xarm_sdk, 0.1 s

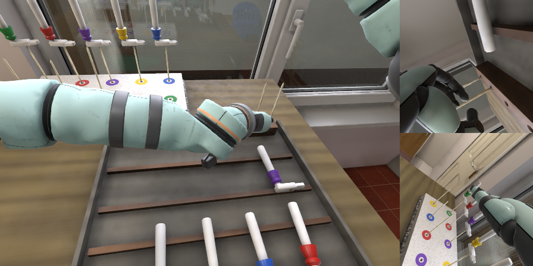R 673 -9 295, 9 22 -97, 37 90 24, 25, tips 46 87 63, 22 121 81, 3 129 86. L 615 -192 87, 87 -13 -47, 15 99 1, 7, tips 15 -26 90, 15 -54 92, 5 -37 62. Base. Head -9 23. Camera 290 -15 375, 69 -14 -71, -14 -99 6
right.set_servo_cartesian([673.3, -9.4, 295.3, 166.3, 0.0, 157.6])
right.set_gripper_position(264)
right.move_thumb(46.4, 87.2, 62.5)
right.move_index(22.1, 121.0, 81.2)
right.move_middle(3.2, 128.5, 86.1)
left.set_servo_cartesian([615.3, -192.2, 87.3, 178.7, 62.0, 170.2])
left.set_gripper_position(71)
left.move_thumb(15.1, -25.8, 90.5)
left.move_index(15.1, -53.7, 91.6)
left.move_middle(5.1, -36.6, 62.2)
base.move(0.0, 0.0, 0.0)
head.move(-8.6, 22.8)

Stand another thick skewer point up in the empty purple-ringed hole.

right.set_servo_cartesian([673.5, -9.2, 295.4, 166.3, 0.0, 157.6])
right.set_gripper_position(262)
right.move_thumb(46.9, 87.0, 62.7)
right.move_index(22.0, 120.7, 81.8)
right.move_middle(3.2, 128.1, 86.7)
left.set_servo_cartesian([609.5, -216.2, 86.4, 179.8, 61.6, 169.3])
left.set_gripper_position(75)
left.move_thumb(15.2, -25.9, 90.5)
left.move_index(15.0, -53.6, 91.6)
left.move_middle(5.1, -36.7, 61.8)
